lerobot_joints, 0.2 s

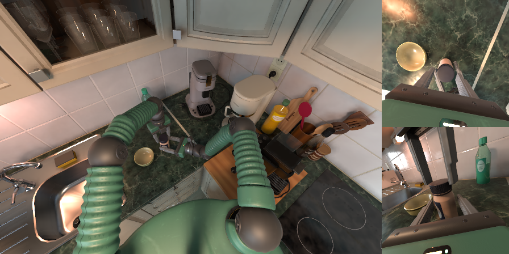R joints 27 85 22 96 107 60 -6, 592 -41 64, 63 76 -17, 77 -64 0, 68. L joints -14 64 22 57 -22 63 -129, 592 -40 131, 0 0 -100, 28 -96 0, 63. Torso joints 792. Base. Camera 104 -27 879, 54 -20 -82, -35 -94 0
{"right_j1.pos": 26.8, "right_j2.pos": 84.7, "right_j3.pos": 21.5, "right_j4.pos": 95.7, "right_j5.pos": 107.2, "right_j6.pos": 59.8, "right_j7.pos": -6.3, "right_grip.pos": 62, "left_j1.pos": -13.8, "left_j2.pos": 64.2, "left_j3.pos": 22.1, "left_j4.pos": 56.8, "left_j5.pos": -22.4, "left_j6.pos": 62.7, "left_j7.pos": -129.4, "left_grip.pos": 58, "t1.pos": 792.4, "forward.pos": 0.0, "left.pos": 0.0, "turn_left.pos": 0.0}

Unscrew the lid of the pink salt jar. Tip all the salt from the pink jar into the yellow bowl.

{"right_j1.pos": 25.3, "right_j2.pos": 85.5, "right_j3.pos": 22.3, "right_j4.pos": 93.6, "right_j5.pos": 108.1, "right_j6.pos": 58.4, "right_j7.pos": -6.0, "right_grip.pos": 59, "left_j1.pos": -14.0, "left_j2.pos": 65.4, "left_j3.pos": 21.9, "left_j4.pos": 56.9, "left_j5.pos": -22.8, "left_j6.pos": 61.4, "left_j7.pos": -129.4, "left_grip.pos": 56, "t1.pos": 792.6, "forward.pos": 0.1, "left.pos": -0.2, "turn_left.pos": 0.0}
